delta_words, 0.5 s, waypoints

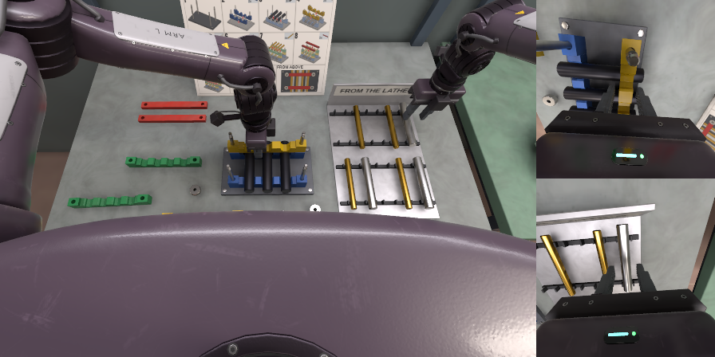R 425 601 439, 0 100 0, 100 0 1, 38. L -28 606 337, 0 100 0, -1 0 100, 38. Base. Head 0 68. Camera 664, 0 93 37, 100 0 0

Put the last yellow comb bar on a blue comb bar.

R right 0 L left 28 up 71 near 31 ccw 1 B500500500
